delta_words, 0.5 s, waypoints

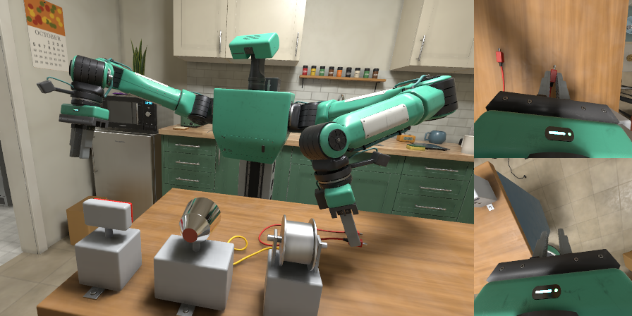R -395 164 587, -7 97 -24, -95 0 30, 22. L 256 264 428, 39 91 -14, -33 0 -94, 12. Base. Camera 332, 2 25 97, 100 -6 0

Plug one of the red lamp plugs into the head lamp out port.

R left 1 L left 145 up 19 away 9 cw 32 close 12 B500500500
